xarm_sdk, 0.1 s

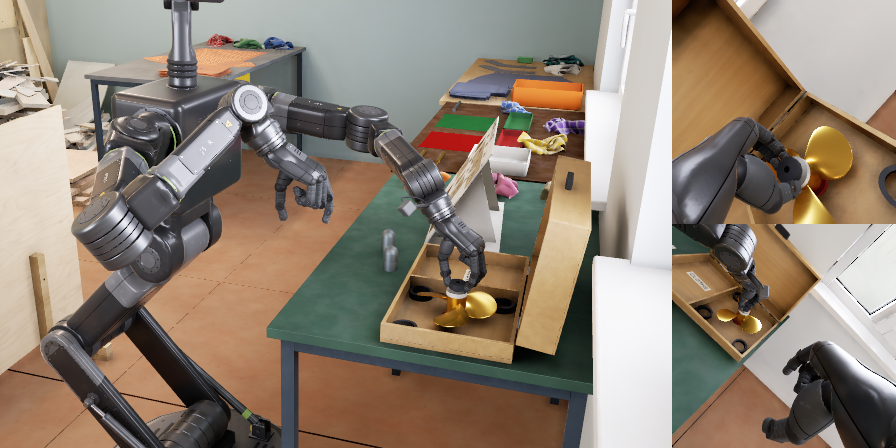R 392 -238 1082, 0 0 -100, 97 23 0, 41, tips 15 8 124, 15 85 126, 6 43 74, -10 40 66, -21 39 60. L 643 -22 896, 0 0 -100, -98 22 0, 23, tips 16 -24 124, 16 -65 125, 2 -58 124, -10 -43 56, -22 -42 51. Base. Camera 875 -1418 1556, -32 88 -36, 94 34 2
right.set_servo_cartesian([391.7, -237.7, 1081.6, 179.8, 0.0, 103.6])
right.set_gripper_position(363)
right.move_thumb(15.3, 8.1, 124.1)
right.move_index(15.3, 85.0, 125.8)
right.move_middle(6.2, 43.2, 74.2)
right.move_ring(-9.8, 40.1, 66.2)
right.move_little(-21.0, 38.9, 59.5)
left.set_servo_cartesian([642.9, -22.2, 896.1, 179.8, -0.2, -102.6])
left.set_gripper_position(204)
left.move_thumb(16.2, -23.6, 124.2)
left.move_index(16.5, -65.0, 125.2)
left.move_middle(1.7, -58.5, 123.6)
left.move_ring(-10.5, -43.1, 55.6)
left.move_little(-22.0, -41.8, 50.8)
base.move(0.0, 0.0, 0.0)

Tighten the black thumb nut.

right.set_servo_cartesian([391.8, -237.6, 1081.6, 179.8, 0.0, 103.6])
right.set_gripper_position(366)
right.move_thumb(14.5, 7.5, 124.2)
right.move_index(15.2, 84.9, 125.8)
right.move_middle(6.3, 43.2, 74.3)
right.move_ring(-9.8, 40.1, 66.3)
right.move_little(-20.8, 38.9, 59.5)
left.set_servo_cartesian([642.7, -23.4, 896.9, 179.9, -0.5, -103.2])
left.set_gripper_position(71)
left.move_thumb(19.7, -67.6, 104.2)
left.move_index(19.5, -38.5, 114.2)
left.move_middle(4.7, -43.4, 115.8)
left.move_ring(-10.3, -42.9, 55.6)
left.move_little(-21.5, -41.4, 51.1)
